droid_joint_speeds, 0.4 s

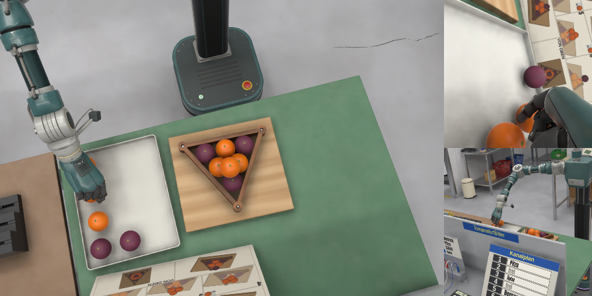R joints 79 75 -107 80 91 -18 -37, 576 -494 50, 25 -35 -90, 84 55 1, 40, tips 15 9 124, 15 84 125, 7 44 74, -10 40 66, -22 39 59. Torso joints 767. Base. Camera 813 -194 1100, -24 6 -97, 25 97 0

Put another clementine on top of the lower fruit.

[-0.03, -0.02, 0.00, -0.03, 0.02, 0.03, -0.02, 0.65, 0.000, 0.015, 0.000, 0.000, -0.015, 0.000, 0.000, 0.000, 0.000, 0.000, 0.000, 0.000, 0.000, 0.000, 0.000, 0.000, 0.000, 0.000, 0.000]
